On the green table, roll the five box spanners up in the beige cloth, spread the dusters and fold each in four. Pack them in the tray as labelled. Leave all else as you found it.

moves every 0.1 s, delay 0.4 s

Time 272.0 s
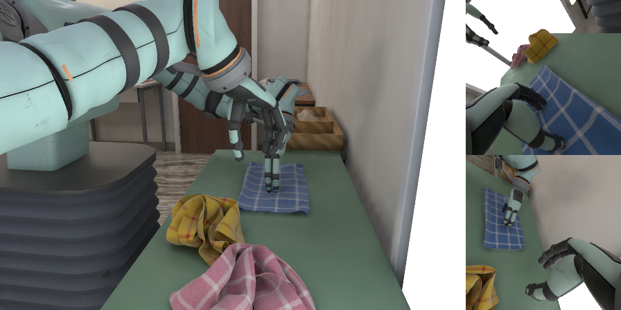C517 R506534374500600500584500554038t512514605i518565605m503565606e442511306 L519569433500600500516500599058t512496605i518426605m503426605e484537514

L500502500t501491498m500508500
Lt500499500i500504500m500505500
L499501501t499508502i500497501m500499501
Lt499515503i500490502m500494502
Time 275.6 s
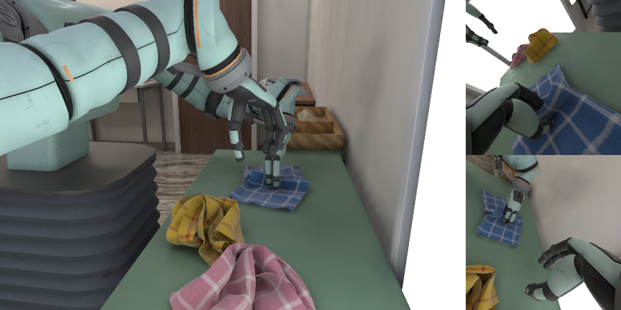C517 R506534374500600500584500554038t512514605i518565605m503565606e442511306 L519570432500600500516500599003t514463599i517449603m504446603e484538514

Lt499503502i500500501m500500501
Lt499504502i500498501
L499503502
Lt500504501m500499501
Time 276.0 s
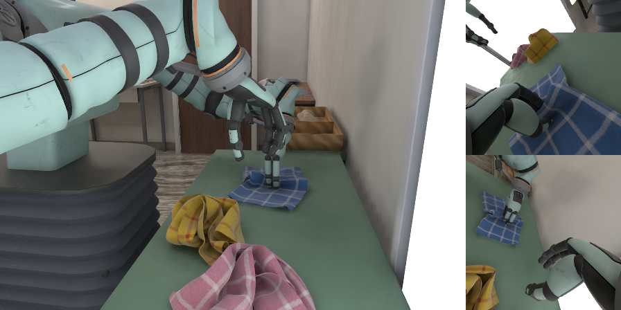C517 R506534374500600500584500554038t512514605i518565605m503565606e442511306 L519570432500600500516500599004t514465602i517451604m504447603e484538513

Lt500504501i500497501
Lt500505501
Lt500500501i500499501m500500501
L499502502t501495499i500503500m500502500
Lt501490496i500506498m500504499
L500502501t501490496i500506498
L500501501i500506498m500503499
hold
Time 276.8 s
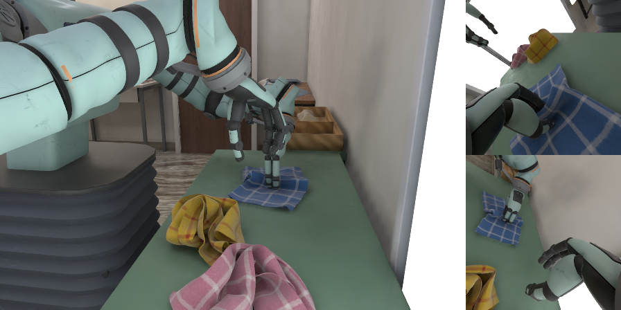C517 R506534374500600500584500554038t512514605i518565605m503565606e442511306 L519569432500600500516500599005t513467603i517451604m504448604e484538514

hold
Lt501491497
hold
Lm500503499
Lt501490496i500507498
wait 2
L499498502
L498494502
L499491502m500503499
L499489501500499500500
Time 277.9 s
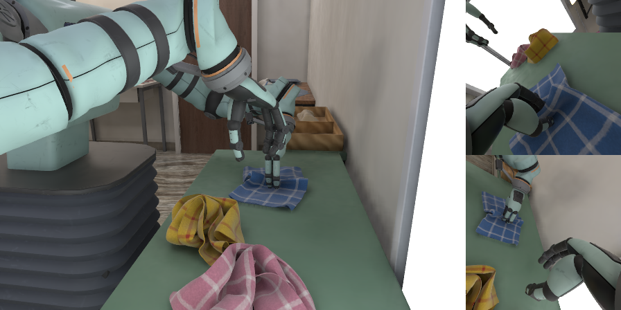C517 R506534374500600500584500554038t512514605i518565605m503565606e442511306 L519570432500600500516500599002t514465603i518452604m504450604e484537513

L499484501
L499479501
L499478501500499500500i499508497
L499478501
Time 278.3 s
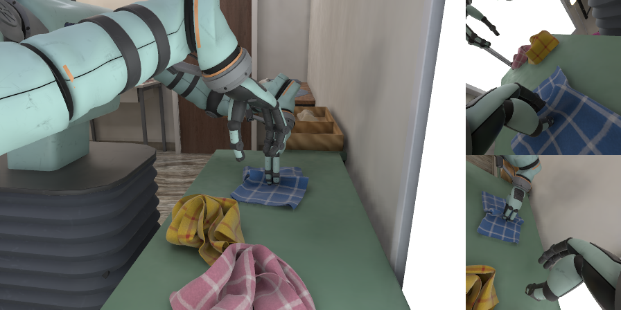C517 R506534374500600500584500554038t512514605i518565605m503565606e442511306 L519567433500600500516500599001t514465602i518452604m503451604e485536514

L499478501500499500500
L500478501
L499478501500499501500
L499478502499497501500
